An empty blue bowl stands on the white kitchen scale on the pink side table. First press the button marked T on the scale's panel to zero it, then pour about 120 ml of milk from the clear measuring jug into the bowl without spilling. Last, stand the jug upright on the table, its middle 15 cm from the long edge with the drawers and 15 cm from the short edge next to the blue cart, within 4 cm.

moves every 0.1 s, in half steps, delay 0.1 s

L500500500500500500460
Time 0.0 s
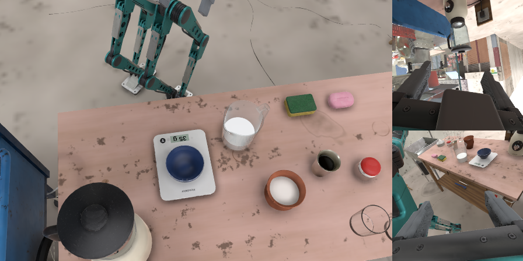C565 R393675469578545456448509415094e338707539 L497642388469548418582471452094e566665453

L499514497500500500460
L496534494500500500460
L494562486500500500460
L489586477500500500460
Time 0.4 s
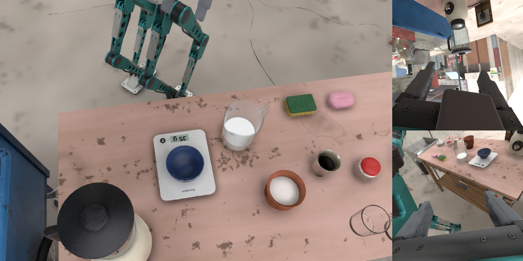C565 R393675469578545456448509415094e338707539 L497647387469548418582470452075e567664457

L487600469500500500460
L484602465500500500460
L483604462504500500460
L483604462509498500460
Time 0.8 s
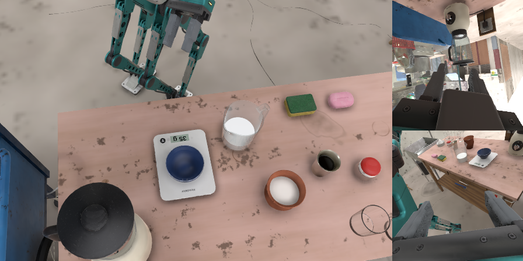C565 R393675469578545456448509415094e338707539 L493669380469548418582471452039e570663464

L482604460516496499465
L482604460524496496500
L484604461529494496500
L483606462533492496500
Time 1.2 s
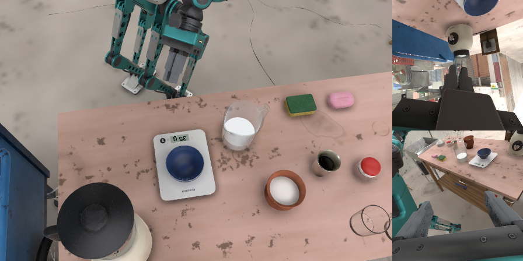C565 R393675469578545456447509415094e338707539 L490692371472560425583477450003e567665455

L482604464536492496500
L483604467538492496500
L486604470535492497500
L487606473535492497500
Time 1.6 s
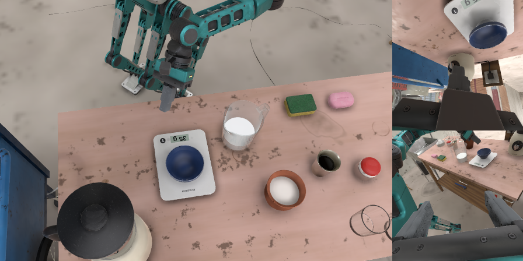C565 R393675469578545456447509415094e338707539 L486715363478579443586488450000e558674440

L487606476533494496500
L488608479531494496500e449544459
L491602487524494496500
L496588496514496498500
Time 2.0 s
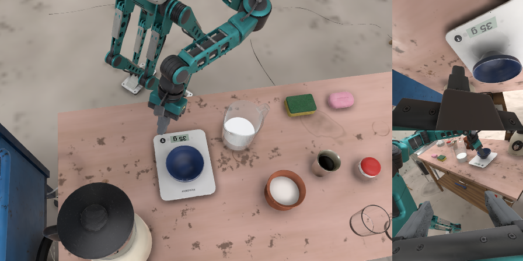C565 R393675469578545456447509415094e338707539 L483739358483591463588498453000e547685430

L502572501507498499500
L503550499
L500528500
hold
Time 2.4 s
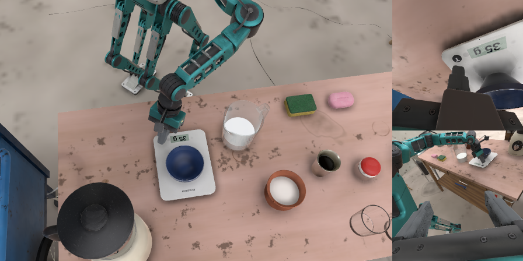C565 R393675469578545456447509415094e338707539 L483753358484593468589500454000e543691428

L500500500
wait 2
L500502500
L497506501
L496510503
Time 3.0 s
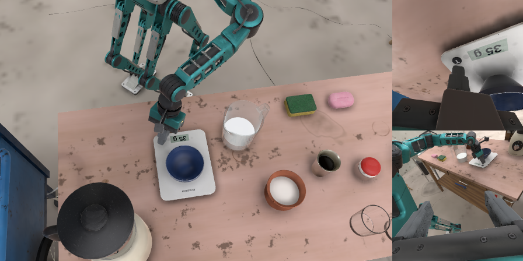C565 R393675469578545456448509415094e338707539 L483754358484593467589500454000e543691428

L496512503
L497512501
L498510499
L498510499
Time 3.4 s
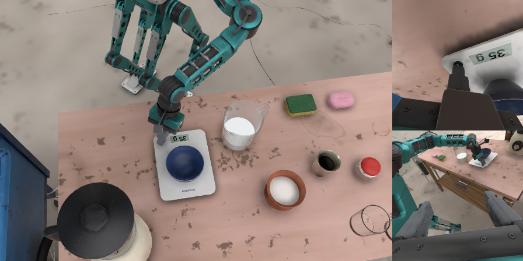C565 R393675469578545456448509415094e338707539 L482757359484593467589500454000e542692428

L500510500
L499512502
L499516502502500501500
L500502500500500500500
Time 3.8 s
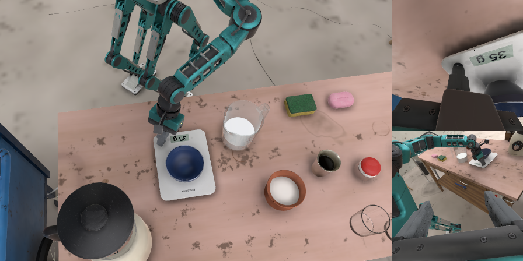C565 R393675469578545456448509415094e338707539 L482757358483593467589499454000e542692428

hold
hold
L500502500502500501500
hold
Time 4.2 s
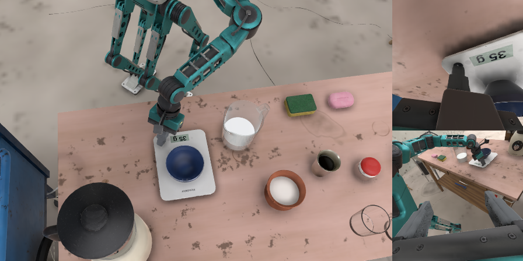C565 R393675469578545456448509415094e338707539 L482757358484593467589499454000e542692428

hold
L499484502
L499470502
L500474500
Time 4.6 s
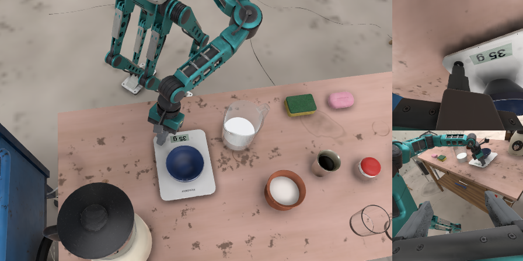C565 R393675469578545456448509415094e338707539 L482755359483593468589500454000e542692428

hold
L501500498
hold
L500496500500500500540
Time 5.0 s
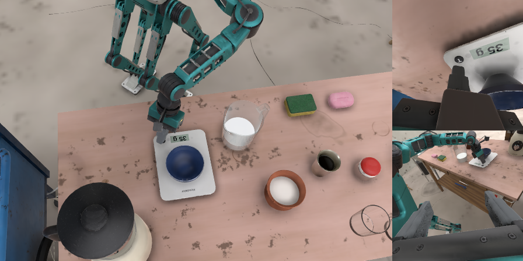C565 R393675469578545456448509415094e338707539 L482753359483593468589500454000e543691428

L502474501501500498540
L510450503502502496540
L533432510501508494540
L558426518501514489540
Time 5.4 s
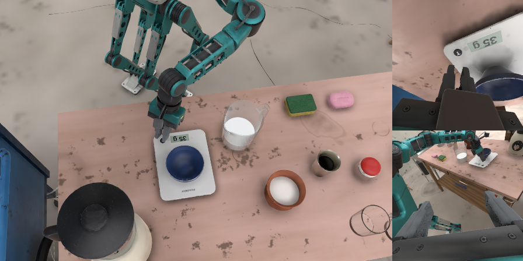C565 R393675469578545456448509415094e338707539 L484746359485594469588499453018e544689428

L580428524500516487540
L589438527501516485539
L591444528501516485500
L593448529501518485500
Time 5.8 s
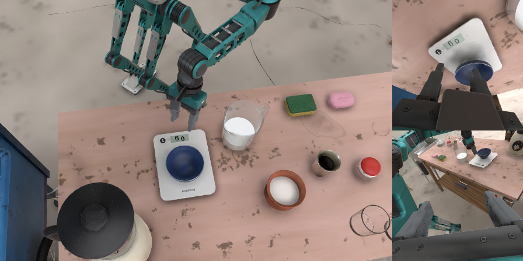C565 R393675469578545456448509415094e338707539 L502731364491595470581490443054e554680435

L597456529501518485500
L602464529499518484500
L606476530499518484500
L606486530497518483500
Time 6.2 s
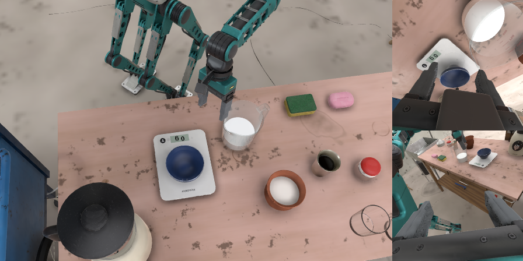C565 R393675469578545456448509415094e338707539 L523721371498595470571480432071e563669448

L607492531496518485500e525462566
L606494530496516485500
L600500528496516485500
L589506524496516487500
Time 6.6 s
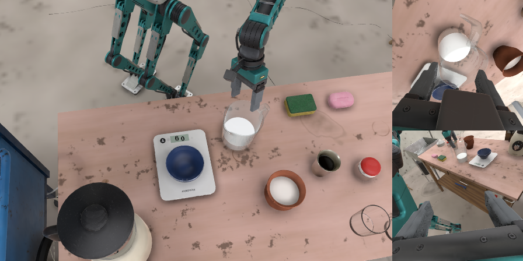C565 R393675469578545456448509415094e338706539 L547720377505594467558470424071e569659463

L567508518496512491500
L546508512498506495500
L521506506
hold
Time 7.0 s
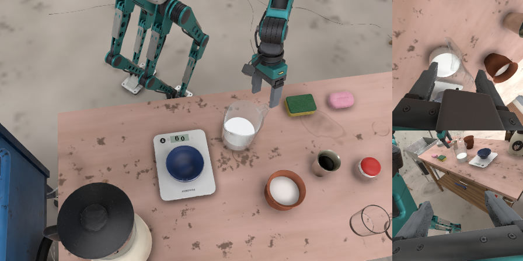C565 R393675469578545456448509415094e338707539 L560721381508593464550465421071e570656471

hold
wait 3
L498500499
hold
hold
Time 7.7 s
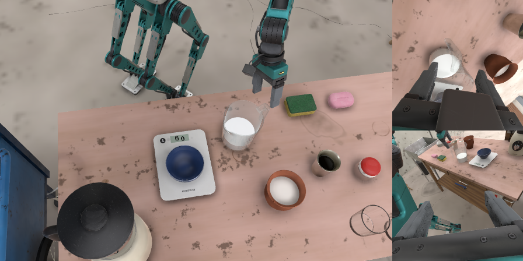C565 R393675469578545456448509415094e338706539 L560721381508593465551465421071e570656471

hold
L499516493
L500534487
L499550479500498500500
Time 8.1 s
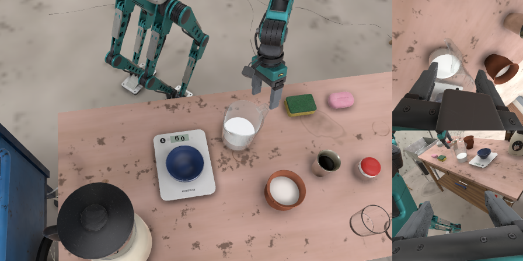C565 R393675469578545456448509415094e338706539 L560724380508593465551466421071e570656470

L501558476
L500558478
L503548481498500499460
L503534486498500499460
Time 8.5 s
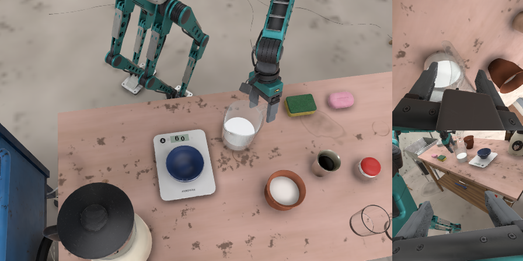C565 R393675469578545456447509415094e338706539 L560736375509593465551466421071e569659463

L502522492500500500460
L500510496500500500460
L499504497500500500460
L499500497500500500460
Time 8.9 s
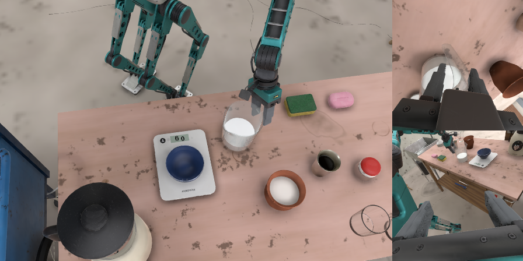C565 R393675469578545456447509415094e338706539 L560740374509593464551465421039e568661460

L498500499500500500465
hold
hold
L499486502e504506509
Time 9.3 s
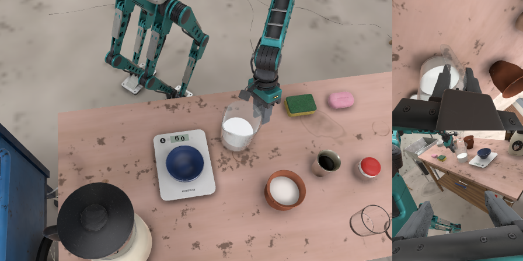C565 R393675469578545456448509415094e338706539 L560740373509593465551465421026e568661460

L498470499e504504509
L496454482497506501500
L489450468497514501500
L485462450502520496500
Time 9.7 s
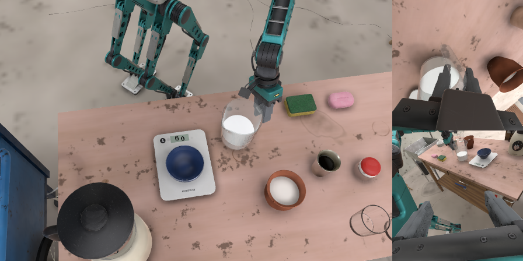C565 R393675469578545456448509415094e338706539 L559734371509593465548465419026e569662461

L481476439504526491500
L479478438505526485500
L479474443505524480500
L480472445506522479500
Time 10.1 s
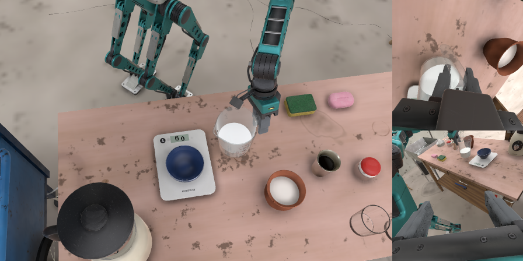C565 R393675468578545456447509415094e338706539 L556728359512594468528466410026e564668450

L478470446504520478500
L477470448505520476500
L476470450504520475500
L473470451504520475500
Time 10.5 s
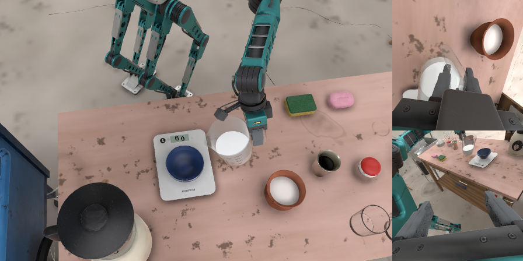C565 R393675469578545456447509415094e338706539 L551723347526592471507468406026e555677437

L472472453502518474500
L473478460500514478500
L477486470500512482500
L484492483502508487500
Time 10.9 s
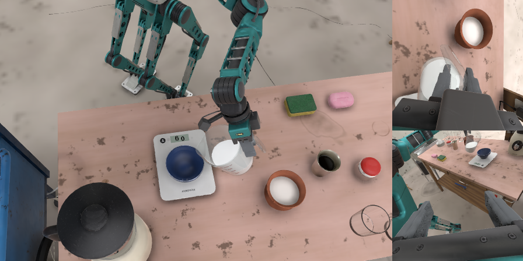C565 R393675468578545456447509415094e338706539 L545718337539586468489470405026e543681426

L489496490500504491500
hold
hold
L499496502
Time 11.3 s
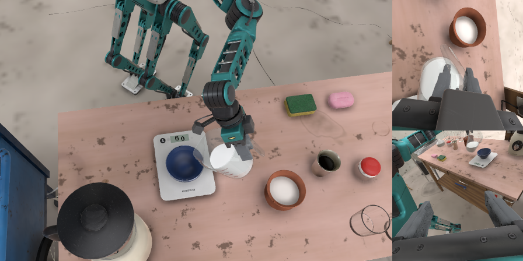C565 R393675469578545456447509415094e338706539 L544718335544584467485471406026e539682424

hold
hold
hold
hold
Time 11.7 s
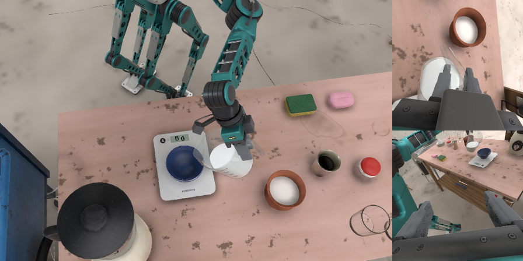C565 R393675469578545456448509415094e338706539 L544718335543584467485471406026e539682424

L501496503
hold
hold
hold
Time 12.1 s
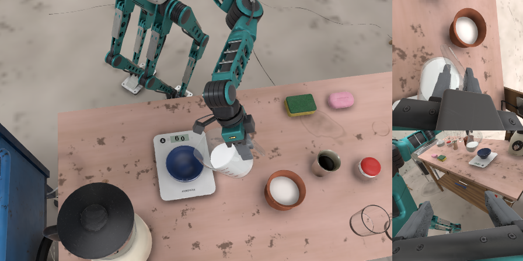C565 R393675469578545456448509415094e338706539 L544718336543584467485471406026e540682424

L495498502501500494500
L490498502502500487500
L483496498502500483500
L480494499500500478500
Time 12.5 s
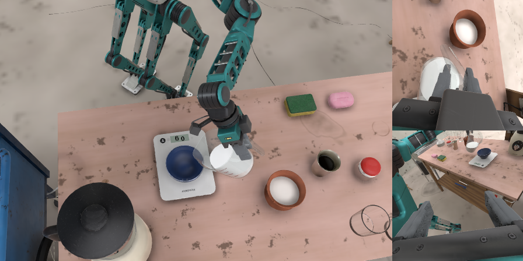C565 R393675469578545456448509415094e338706539 L543718336549581468483473405026e538682423

L478494500501500476500
L479496501503500477500
L482496500501500480500
L484496501499500484500
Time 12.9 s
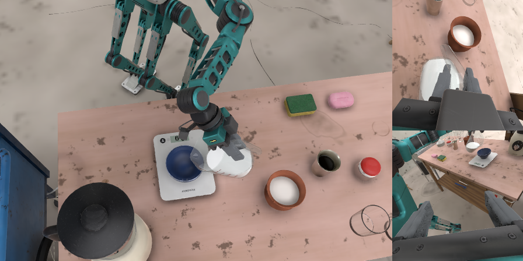C565 R393675469578545456448509415094e338706539 L538717335563571468478477405026e533684421

L486494502500500487500
L487492500501500489500
L491492500501500489500
L493492501500500491500e493494496
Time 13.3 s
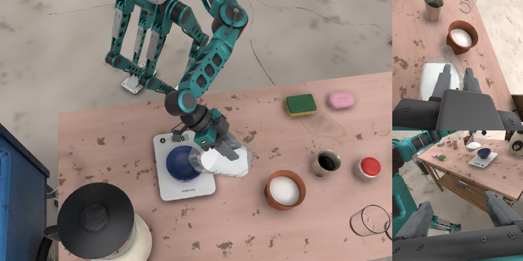C565 R393675469578545456448509415094e338706539 L536717335570564468476479405026e530684419

L493492501502500492500e493488496
L493490501502500492500e491490496
L493492501500500491500e491494496
L495494502499500493500e495496497
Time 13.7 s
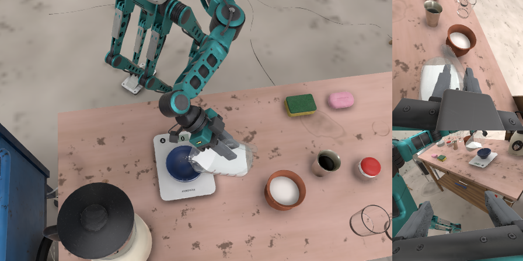C565 R393675469578545456448509415094e338707539 L534715335574560469475482405026e528683418

L496494500500500496500e495494497
Le496492498
L497496501501500498500
hold
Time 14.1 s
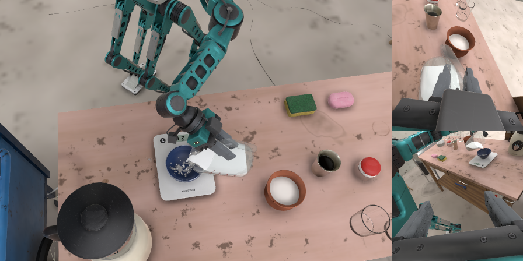C565 R393675469578545456448509415094e338706539 L533715335575558469474482405026e527682417

Le500492500
L499496502501500498500
hold
L497496501499500497500
